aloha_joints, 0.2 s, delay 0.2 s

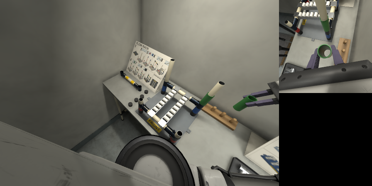R joints 86 102 -88 62 -42 107 -99, 626 -386 267, 5 61 -79, 100 -10 -1, 34. Torso joints 683. Base. Camera 243 22 620, 61 19 -77, 29 -96 0
[1.499, 1.787, -1.540, 1.074, -0.740, 1.868, -1.735, 0.30, 0.683, 0.000, 0.000, 0.000]

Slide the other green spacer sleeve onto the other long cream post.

[1.545, 1.925, -1.466, 1.093, -0.620, 1.806, -1.453, 0.20, 0.683, 0.000, 0.000, 0.000]
